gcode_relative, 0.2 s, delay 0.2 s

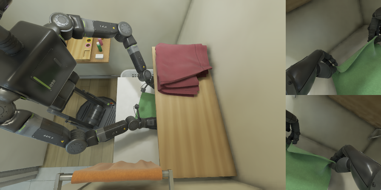R 623 34 75, 39 31 -87, 87 19 46, 0, tips 16 39 126, 23 51 126, 4 49 126, -13 47 122, -28 49 109. L 593 213 66, 28 -16 -95, -96 -3 -28, 0, tips 15 -45 122, 25 -58 126, 5 -46 121, -10 -43 56, -22 -42 51. Base. Camera 551 -192 987, -10 38 -92, 95 31 3

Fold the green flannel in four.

T1 G91 G1 X-17.5 Y-1.8 Z4.1 A0.5 B-2.3 C-0.4 S0.0
T2 G91 G1 X-11.8 Y-0.9 Z4.0 A0.1 B1.5 C-0.5 S0.0
